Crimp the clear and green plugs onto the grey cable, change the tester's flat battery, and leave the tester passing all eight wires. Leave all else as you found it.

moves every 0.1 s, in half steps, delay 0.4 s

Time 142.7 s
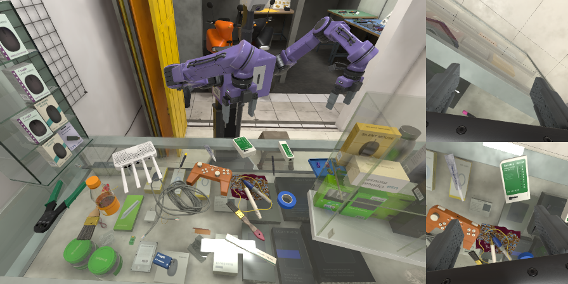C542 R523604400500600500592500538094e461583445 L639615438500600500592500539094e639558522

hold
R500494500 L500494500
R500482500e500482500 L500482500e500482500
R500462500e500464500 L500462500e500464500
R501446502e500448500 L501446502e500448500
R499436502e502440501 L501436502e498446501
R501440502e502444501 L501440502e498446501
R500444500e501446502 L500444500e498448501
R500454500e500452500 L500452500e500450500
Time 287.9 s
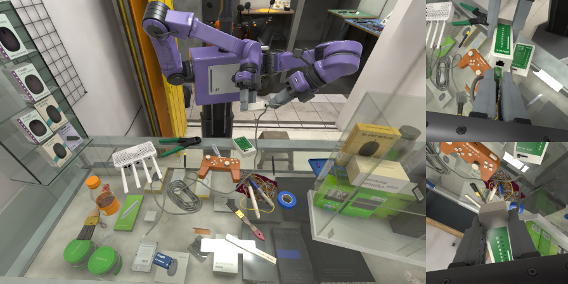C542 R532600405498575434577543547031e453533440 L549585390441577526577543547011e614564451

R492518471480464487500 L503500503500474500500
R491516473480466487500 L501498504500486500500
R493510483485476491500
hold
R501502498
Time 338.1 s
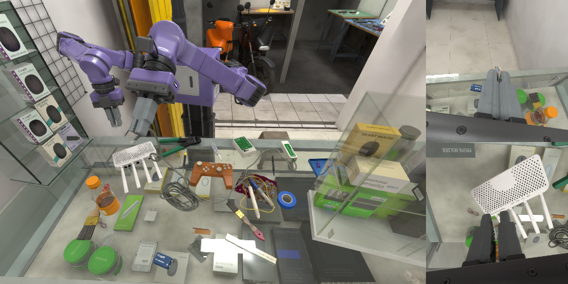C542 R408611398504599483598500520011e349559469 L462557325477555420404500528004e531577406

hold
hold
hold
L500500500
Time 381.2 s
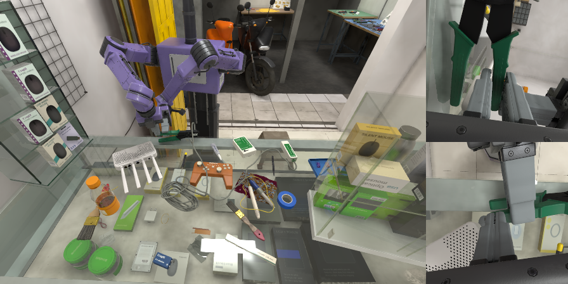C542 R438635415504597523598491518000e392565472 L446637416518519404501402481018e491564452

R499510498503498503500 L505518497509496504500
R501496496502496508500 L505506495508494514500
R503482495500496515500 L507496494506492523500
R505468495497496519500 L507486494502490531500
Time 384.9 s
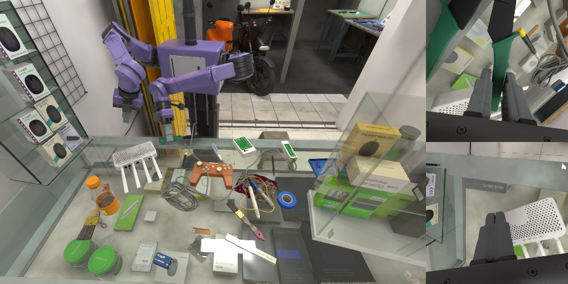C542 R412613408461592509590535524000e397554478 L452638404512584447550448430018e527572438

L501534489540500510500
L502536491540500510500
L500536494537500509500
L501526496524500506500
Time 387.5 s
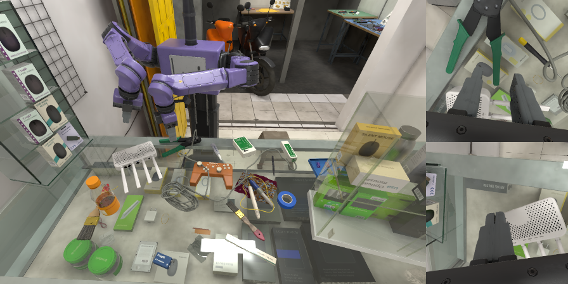C542 R412613408461592509590536524000e397553478 L457628402500600501540501408038e534577437

L569482504500542500500e559510511
L575488501499542498500e559514513
L579496500502542499500e562518517
L579500500502542499500e561520519
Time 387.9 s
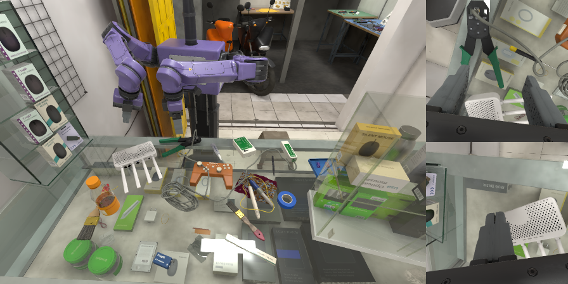C542 R412613408461592509590536524000e397553478 L468618405500600500511500401078e545574439

L580504498500542500500e561524521
L580504498499542498500e560524523
L582506497499542498500e559526526
L584508497499544498500e557526528
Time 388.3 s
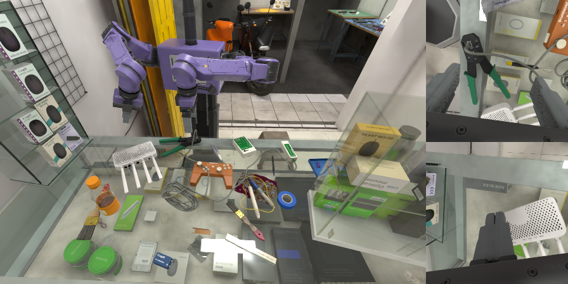C542 R412613408461592509590536524000e397553478 L479616405500600500488500401094e554576441

L584514497500544500500e556530531
L581520495500544500500
L579526494500542500500
L576532490499540498500
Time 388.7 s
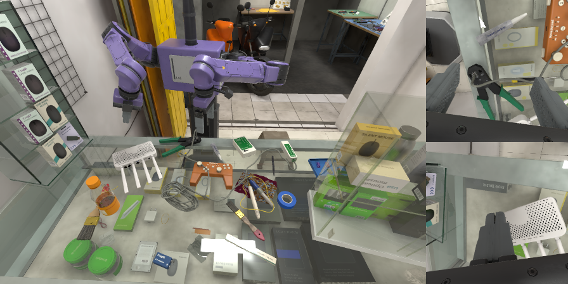C542 R412613408461592509590536524000e397553478 L496616405500600500459500409094e567582447

L574540491499540498500
L574548489499540498500
L575554486500540500500
Re500500500 L577556486500540500500e534534536
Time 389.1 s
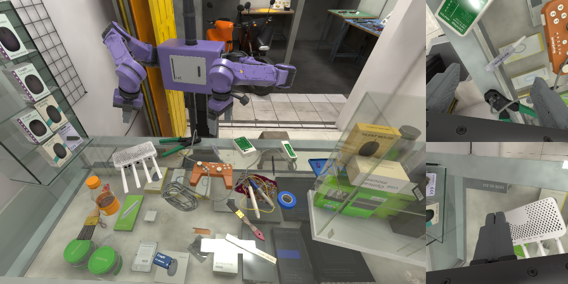C542 R412613408461592509590536524000e397553478 L510620404500600500436500423094e577587453

L577558486500542500500
L573556487499540498500
L551540491499528498500
hold
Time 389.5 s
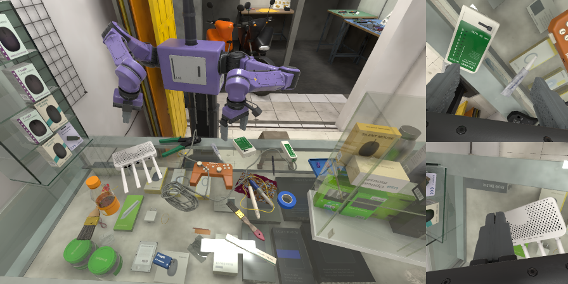C542 R412613408461592509590536524000e397553478 L522628402500600500421500439094e582591458

hold
hold
hold
hold
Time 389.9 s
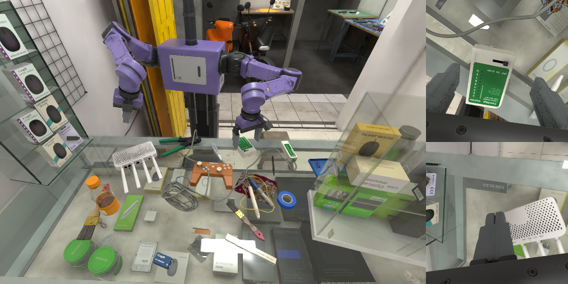C542 R412613408461592509590536524000e397553478 L535638400500600500408500460094e588596464

L504518499500500500492
L506534498
L506548498
L504550499
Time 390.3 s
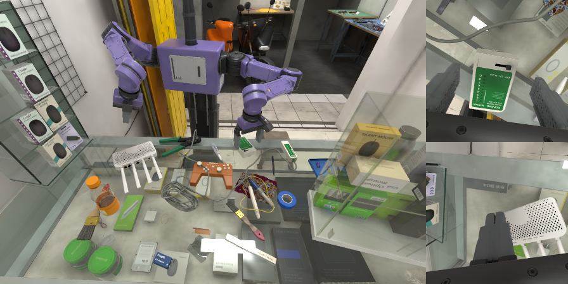C542 R412613408461592509590536524000e397553478 L535638400500600500408500461094e588596464

L502548499
L500542500
L498526501
L498512501
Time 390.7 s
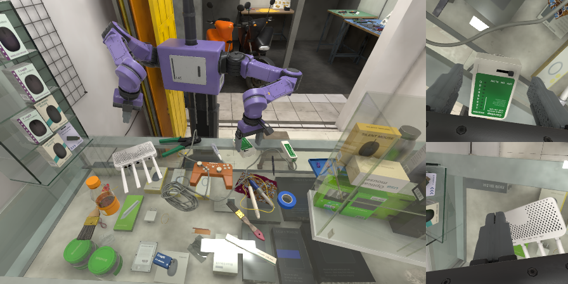C542 R412613408461592509590536524000e397553478 L536644399501600500408500461086e588597465

hold
hold
hold
L501500502500500500460
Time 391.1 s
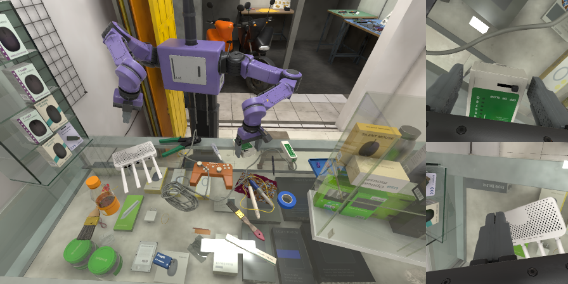C542 R412613408461592509590536524000e397553478 L536650399500600500408500461086e588598465

L501500502500500500460
L500500500500500500460
L500500500500500500490
L500500500500500500490
L500500500500500500490
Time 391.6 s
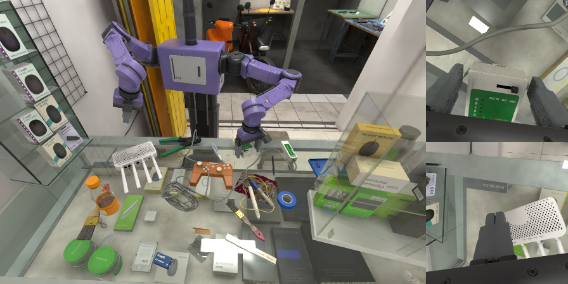C542 R412613408461592509590536524000e397553478 L536651399500600500408500461080e588598465

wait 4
R507490504505484478500 L491466504504498509500
R517480510508468459500e437508512 L480434509511494518500
R523468515509456442500 L467420515521490532500
R524464519506452438500 L458430519529488540500
R528458520502450435500 L454442520537484546500e491500488
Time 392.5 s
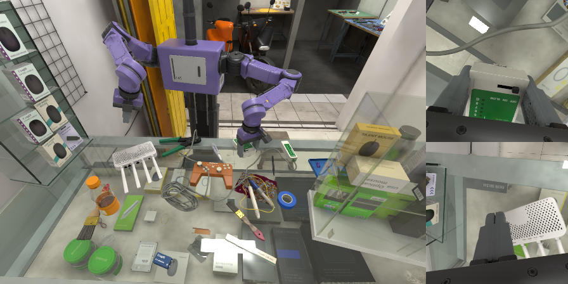C542 R412613408461592509590535525000e397553478 L536651399500600500408500461063e588598465

R536452519498450436500 L453446519541482547500
R541446520492450438500 L452448521543482545500
R543442522488450439500 L448446522544482542500
R544442526482452439500e439538518 L443446525546480540500
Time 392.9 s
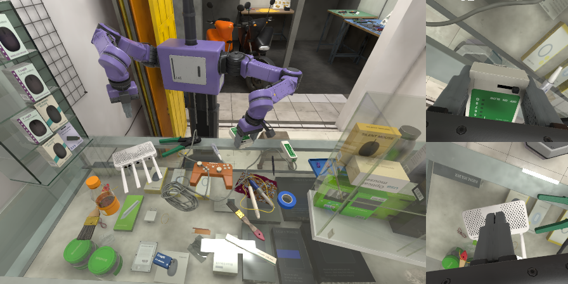C542 R416607410492599508587503550000e385555480 L530638402480597512412488454063e588596465

R546442525477454438500 L439446526549480537500
R550444524473456437500 L439448526550480534500
R551446522469458438500 L438448525552482534500
R555452521463460439500 L440450524554482531500
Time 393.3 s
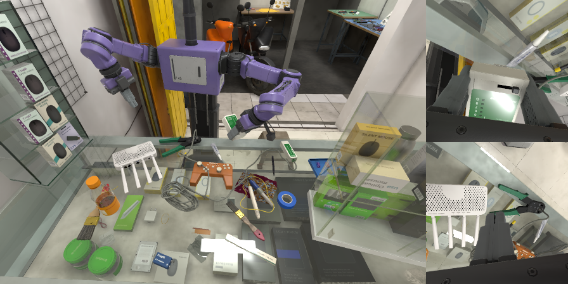C542 R424597414529596506562477575000e373559485 L522629406453582533423479440063e586596462

R557456518459464440500 L438450523555482529500e492518494
R558464518456468441500 L438452523556482525500
R560472515456472443500 L436452523558482522500
R563490510466482459500e486560495 L437452521557484520500
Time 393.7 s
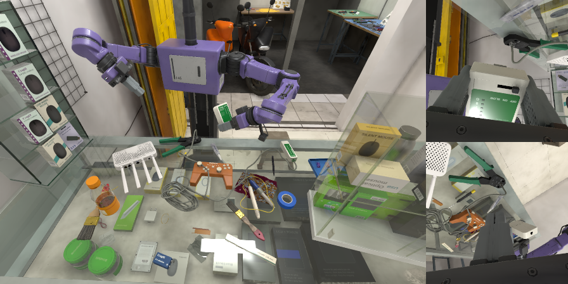C542 R433587418562579503529474592000e363567488 L510619410433557548435486425063e584596460

R562504506481490476500 L437454521559484520500
R547508504493496489500 L441456520560484517500
L443458519560486515500
L442460517561488513500
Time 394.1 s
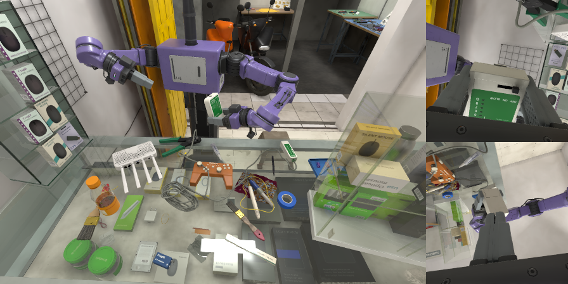C542 R445581421586550499503497600000e356580490 L497609415419524554446508416063e583600458

L442462517561488511500
L442464515562490508500
L445466512562490508500e504516507
L449470511562492508500
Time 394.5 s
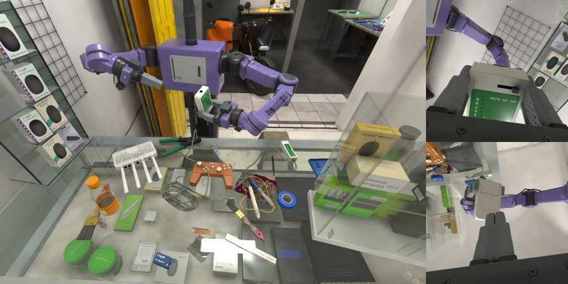C542 R451582422589546499501500600000e357583488 L488603418414499551451531418063e583601459

L453472510562492506500
L455472510563494504500
L455474510563494502500
L456478507563496502500
